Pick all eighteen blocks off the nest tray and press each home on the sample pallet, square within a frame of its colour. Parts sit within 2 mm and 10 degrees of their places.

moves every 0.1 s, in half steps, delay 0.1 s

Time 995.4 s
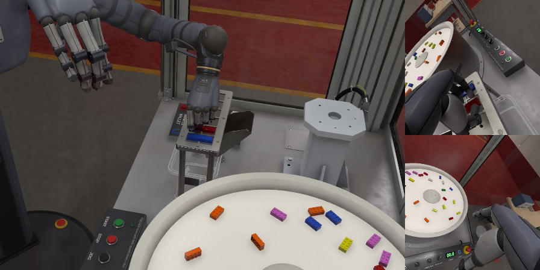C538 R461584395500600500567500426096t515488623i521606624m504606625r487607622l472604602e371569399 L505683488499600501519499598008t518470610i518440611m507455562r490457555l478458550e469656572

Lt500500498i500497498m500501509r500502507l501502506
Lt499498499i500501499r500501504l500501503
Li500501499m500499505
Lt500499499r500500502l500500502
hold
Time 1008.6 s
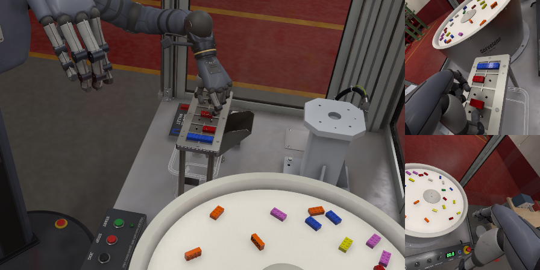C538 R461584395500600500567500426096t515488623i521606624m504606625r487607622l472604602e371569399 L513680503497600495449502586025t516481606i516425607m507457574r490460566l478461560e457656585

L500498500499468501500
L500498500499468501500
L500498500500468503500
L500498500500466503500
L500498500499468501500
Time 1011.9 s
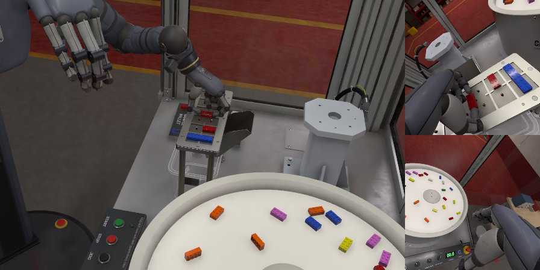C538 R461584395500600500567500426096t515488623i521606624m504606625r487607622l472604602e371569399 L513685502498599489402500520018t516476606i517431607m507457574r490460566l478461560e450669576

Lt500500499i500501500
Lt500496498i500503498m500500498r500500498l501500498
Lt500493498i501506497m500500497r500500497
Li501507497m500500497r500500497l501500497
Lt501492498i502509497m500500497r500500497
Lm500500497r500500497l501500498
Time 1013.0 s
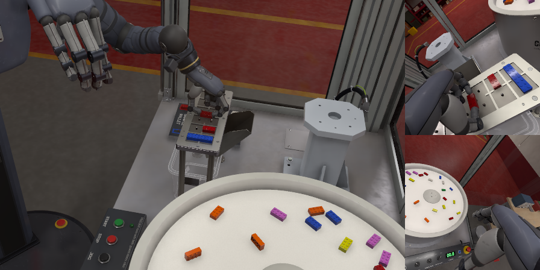C538 R461584395500600500567500426096t515488623i521606624m504606625r487607622l472604602e371569399 L513685502498599489402500520015t517475607i518433608m507456567r490460559l479460554e451669576

Lm500500497l500499498
L499498499
L499492499m500499498r500499499l500499499
L500482500
L501470501
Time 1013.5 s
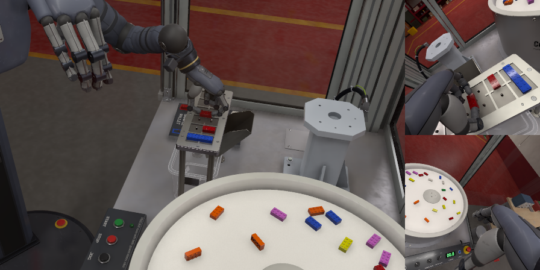C538 R461584395500600500567500426096t515488623i521606624m504606625r487607622l472604602e371569399 L513684502497599489402500520016t518475607i518433608m507456563r490459557l478459552e451669576

L500464500r499498499
L500464500
L500470500
hold
hold
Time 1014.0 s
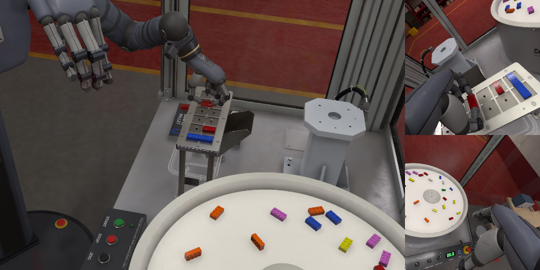C538 R461584395500600500567500426096t515488623i521606624m504606625r487607622l472604602e371569399 L513676502498599489402500520016t518475607i518433608m507455563r490457556l478458551e455666575

hold
L503496524501500501500
L508492551
L511492577
L512494594
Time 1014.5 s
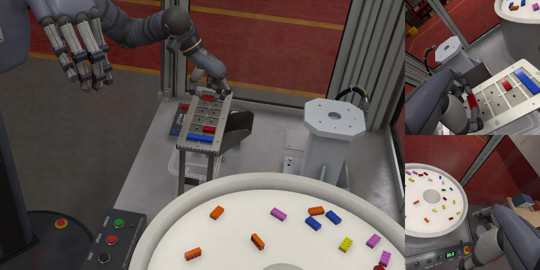C538 R461584395500600500567500426096t515488623i521606624m504606625r487607622l472604602e371569399 L514675509497599489402499520016t518475607i518433608m507455563r490457556l478458551e454666578

L513498603503498500500
L514506604
L513514603
L510524600
L507536597503498500500
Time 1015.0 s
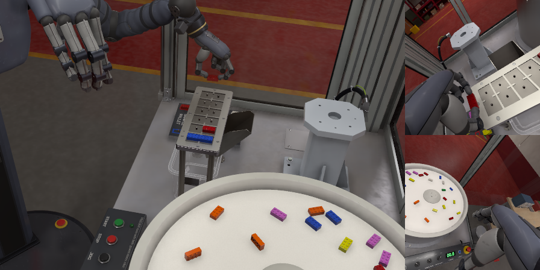C538 R461584395500600500567500426096t515488623i521606624m504606625r487607622l472604602e371569399 L518676536497599490402499519016t518475607i518433608m507455563r490457556l478458551e440665588

L505548593t499492496
L505560585500498500500
L503570575499498501500
L499582564
L499590552499498501500
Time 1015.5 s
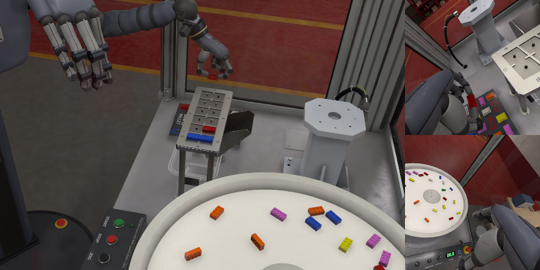C538 R461584395500600500567500426096t515488623i521606624m504606625r487607622l472604602e371569399 L519692559496599490402498518016t517475607i518433608m507455563r490457556l478458551e426667591

L498596538
L497600530497498500500
L498602520497498500500
L498602511497500500500
L499590504499500501500
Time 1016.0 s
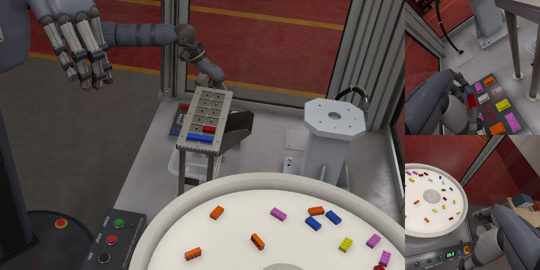C538 R461584395500600500567500426096t515488623i521606624m504606625r487607622l472604602e371569399 L519718568495599487401497516016t517475607i518433608m507455563r490457556l478458551e419671587

L499576501499498501500
L500558500
L499542499
L499522501
L500506500
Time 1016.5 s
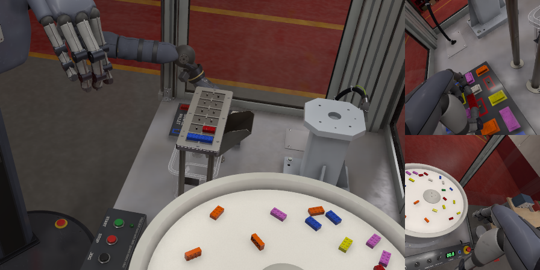C538 R461584395500600500567500426096t515488623i521606624m504606625r487607622l472604602e371569399 L519735568494599486401496516016t517475607i518433608m507455563r490457556l478458551e419675582

hold
hold
L499516501491500498500
L497532500484500494500
L497536500486500495500
L500530500
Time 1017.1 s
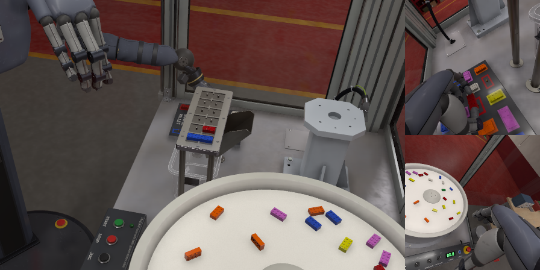C538 R461584395500600500567500426096t515488623i521606624m504606625r487607622l472604602e371569399 L519738568496598481401499516016t517475607i518433608m507455563r490457556l478458551e419676581

L501520501
L500514500
L500510500
L500508500
L500510500
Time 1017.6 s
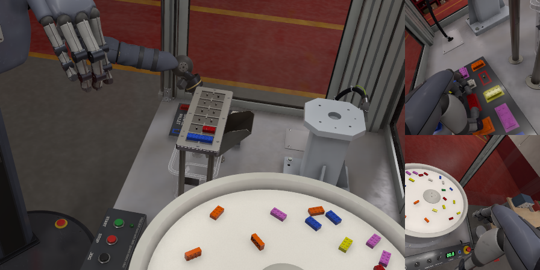C538 R461584395500600500567500426096t515488623i521606624m504606625r487607622l472604602e371569399 L519744568497598478401501516016t517475607i518433608m507455563r490457556l478458551e420677580

L500512500
L500512500
L500512500
hold
hold
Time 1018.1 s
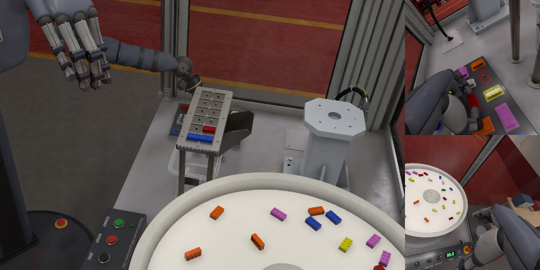C538 R460584395500600500567500426096t515488623i521606624m504606625r487607622l472604602e371569399 L519744568497598478401501516016t517475607i518433608m507455563r490457556l478458551e421677579

Lt499494498i501507497
L499508499t500498499i501503499
L499506499t500501500i500499500
Lt500503500i500498500
L500504500t499504501i499496500
L499502499t499505501i499496500
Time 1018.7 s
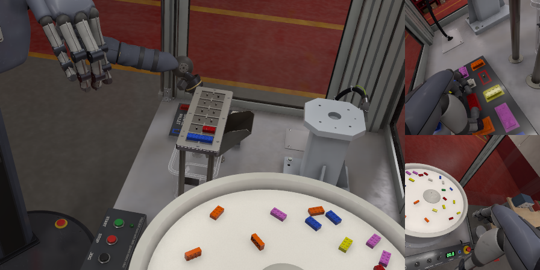C538 R460584395500600500567500426096t515488623i521606624m504606625r487607622l472604602e371569399 L519744568497598478401500516017t518476606i518432608m507455563r490457556l478458551e421677580

L497494500t499504500i499496500
L496486502t499503500i500498500
L497484503i500498500m500500502r500501501l500501501
L499488504t500499500i500499500m500501506r500501502l500501504
L500492503r500502506
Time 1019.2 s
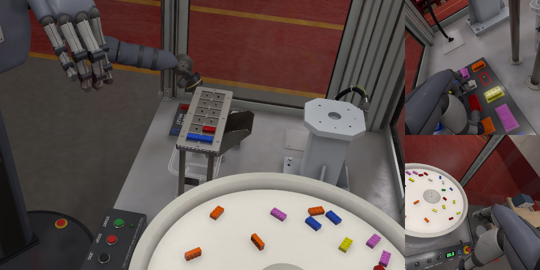C538 R461584395500600500567500426096t515488623i521606624m504606625r487607622l472604602e371569399 L518742568497598478401501516025t516481607i517427608m507455563r490457556l478459552e420676580

Lm500500506r500501504l501502504
Lm500500506l501502503
Lr501502503l501501503
Lt500496500i500504500r500501505l501500503
L499502499501500501500t500495500i500505500
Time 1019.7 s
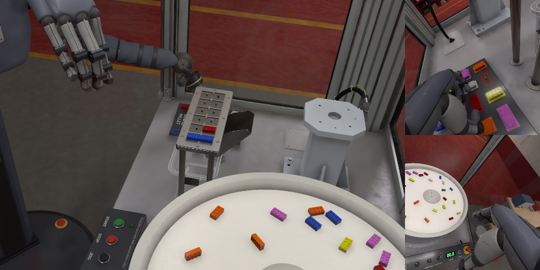C538 R461584395500600500567500426096t515488623i521606624m504606625r487607622l472604602e371569399 L519741569497598478401501516023t517480607i517426608m507456573r490460562l478461557e420676581

Li500505500
L500502500i501505500
Lt501498500i501505500
Li501505500
Lt500497500i500505500
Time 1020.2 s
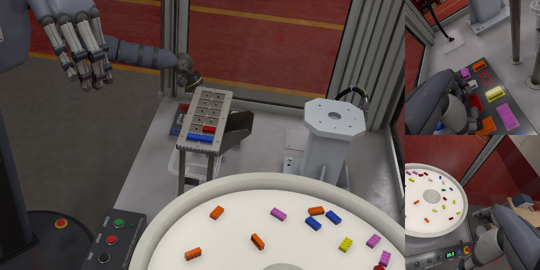C538 R461584395500600500567500426096t515488623i521606624m504606625r487607622l472604602e371569399 L518742569496598479401500516014t517474607i518434608m507456574r490460566l479461560e420676581

Lt500497500i500505500
Lt500496500i500505500
Lt500496500i501505500
L500502500t500496500
L500504500t500496500
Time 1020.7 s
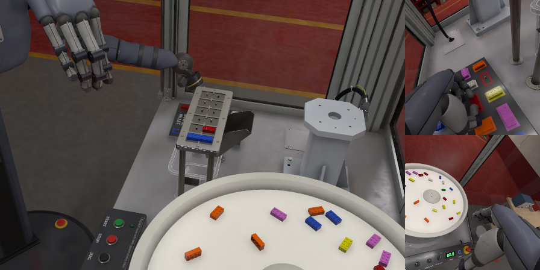C538 R461584395500600500567500426096t515488623i521606624m504606625r487607622l472604602e371569399 L518742569496598479401500516005t517469607i518442608m507456574r490460566l479461560e420676581

L500506500t500496500
L500506500t500496500
L500508500
L500510500t501497497i501505497r500499499l500500499
L500512500t500498498i500505498m500500498r500499498l500500498
